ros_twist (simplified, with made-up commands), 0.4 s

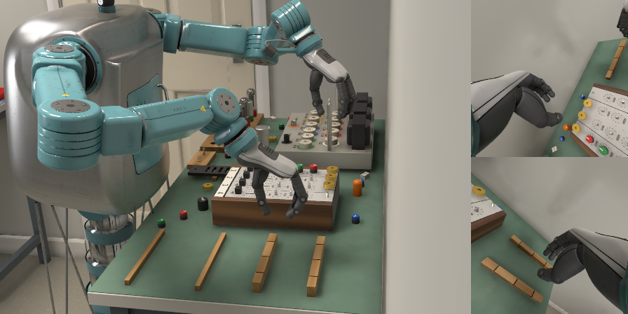R 485 -262 130, 0 0 -100, 100 -1 0, 30, tips 15 24 124, 24 69 126, 6 69 125. L 557 29 233, 2 3 -100, -90 43 0, 37, tips 15 -21 124, 24 -73 125, 6 -73 126. Base. Camera 675 -1302 643, -23 90 -36, 97 23 -6

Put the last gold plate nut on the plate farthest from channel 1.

right_twist: {linear: {x: 0.000, y: 0.000, z: 0.000}, angular: {x: 0.00, y: 0.00, z: 0.00}}
right_gripper: {position: 0.030}
right_thumb: {thumb_x: 0.000, thumb_y: 0.000, thumb_z: 0.000}
right_index: {index_x: 0.000, index_y: 0.000, index_z: 0.000}
right_middle: {middle_x: 0.000, middle_y: 0.000, middle_z: 0.000}
left_twist: {linear: {x: -0.004, y: 0.228, z: 0.026}, angular: {x: 0.07, y: -0.03, z: 0.19}}
left_gripper: {position: 0.037}
left_thumb: {thumb_x: 0.000, thumb_y: 0.000, thumb_z: 0.000}
left_index: {index_x: 0.000, index_y: 0.000, index_z: 0.000}
left_middle: {middle_x: 0.000, middle_y: 0.000, middle_z: 0.000}
cmd_vel: {linear: {x: 0.000, y: 0.000}, angular: {z: 0.000}}
